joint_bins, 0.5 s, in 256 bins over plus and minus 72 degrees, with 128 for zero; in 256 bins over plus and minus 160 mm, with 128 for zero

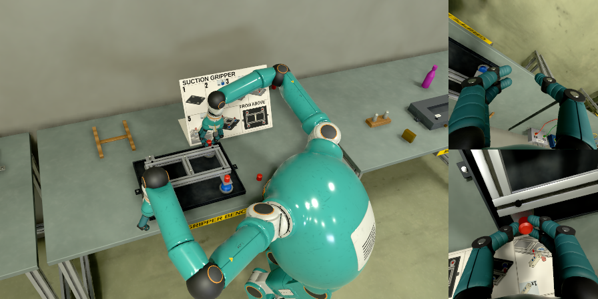R joints 128 57 -88 101 103 -81 26, 513 -83 83, 8 3 -100, 70 71 8, 11, tips 0 -13 145, 12 15 147, -12 15 146. L joints 101 119 -52 117 -65 96 119, 381 417 198, 14 0 -99, 0 100 0, 38, tips 0 28 145, 12 -27 147, -12 -27 147. Torso joints 387. Base. Camera -143 887 1242, 36 -60 -72, -82 -56 6

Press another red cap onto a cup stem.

128 128 128 128 128 128 128 64 128 118 128 128 138 128 128 139 128 128 128 128 128 128 128 128 77 128 128 128 128 128 128 128 128 128 128 128 128 128
